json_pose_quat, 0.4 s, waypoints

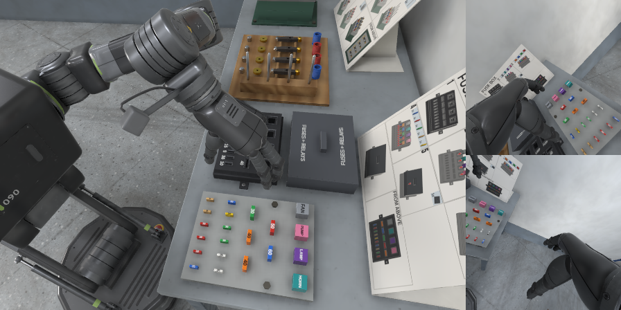R 396 -185 322, 0 0 -100, 100 0 0, 96, tips 15 -12 123, 21 106 124, 4 106 125, -13 107 122, -28 104 102. L 534 150 250, 0 0 -100, -100 -1 0, 96, tips 15 10 124, 24 -100 125, 6 -103 125, -10 -40 67, -21 -39 61. Base. Camera 663 -86 655, -30 51 -81, 90 43 -6
{"right": {"position": [0.396, -0.185, 0.322], "rotation": [0.001, -0.707, -0.707, 0.001], "gripper": 0.096, "thumb": [0.015, -0.012, 0.123], "index": [0.021, 0.106, 0.124], "middle": [0.004, 0.106, 0.125], "ring": [-0.013, 0.107, 0.122], "little": [-0.028, 0.104, 0.102]}, "left": {"position": [0.534, 0.150, 0.250], "rotation": [0.001, 0.711, -0.704, -0.001], "gripper": 0.096, "thumb": [0.015, 0.010, 0.124], "index": [0.024, -0.100, 0.125], "middle": [0.006, -0.103, 0.125], "ring": [-0.010, -0.040, 0.067], "little": [-0.021, -0.039, 0.061]}, "base": [0.000, 0.000, 0.000]}

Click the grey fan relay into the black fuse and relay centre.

{"right": {"rotation": [0.001, -0.707, -0.707, 0.000]}, "left": {"position": [0.565, 0.173, 0.202], "rotation": [0.002, 0.737, -0.676, -0.002], "gripper": 0.057, "thumb": [0.015, -0.012, 0.124], "index": [0.024, -0.078, 0.125], "middle": [0.006, -0.083, 0.125], "ring": [-0.010, -0.040, 0.066], "little": [-0.021, -0.039, 0.059]}}
